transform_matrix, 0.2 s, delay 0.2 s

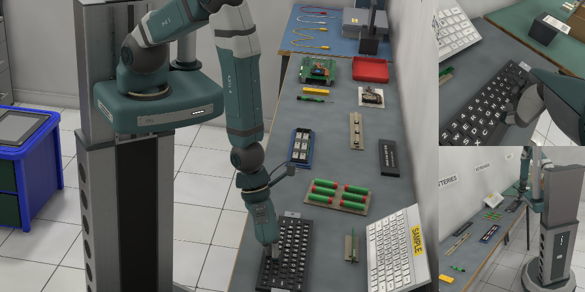R 500 145 37, -14 46 -88, 81 -45 -36, 15, tips 17 26 106, 17 68 108, 6 44 74. Base. Camera 1456 -560 922, -77 43 -47, 47 88 4
matrix: 0.565 0.813 -0.137 0.500 0.764 -0.454 0.459 0.145 0.311 -0.364 -0.878 0.037; gripper: 0.015; thumb: 0.017 0.026 0.106; index: 0.017 0.068 0.108; middle: 0.006 0.044 0.074
base: 0.000 0.000 0.000

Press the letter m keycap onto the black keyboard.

matrix: 0.137 0.988 0.075 0.500 0.932 -0.154 0.329 0.145 0.336 0.025 -0.941 0.042; thumb: 0.017 0.026 0.107
